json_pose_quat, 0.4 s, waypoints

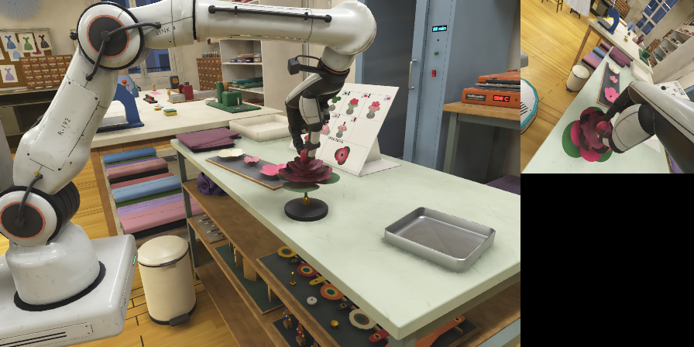R 630 70 167, 1 1 -100, -19 98 1, 10, tips 21 44 176, 22 86 178, 9 64 90, -14 60 79, -31 59 72. Base. Camera 364 -680 398, 19 92 -34, 97 -22 -6
{"arm": {"position": [0.630, 0.070, 0.167], "rotation": [0.006, -0.098, 0.995, 0.004], "gripper": 0.010, "thumb": [0.021, 0.044, 0.176], "index": [0.022, 0.086, 0.178], "middle": [0.009, 0.064, 0.090], "ring": [-0.014, 0.060, 0.079], "little": [-0.031, 0.059, 0.072]}, "base": [0.000, 0.000, 0.000]}

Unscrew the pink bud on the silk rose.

{"arm": {"position": [0.631, 0.069, 0.168], "rotation": [-0.004, -0.217, 0.976, 0.005], "gripper": 0.013, "thumb": [0.022, 0.042, 0.176], "index": [0.022, 0.088, 0.178], "ring": [-0.014, 0.060, 0.080], "little": [-0.030, 0.059, 0.073]}}
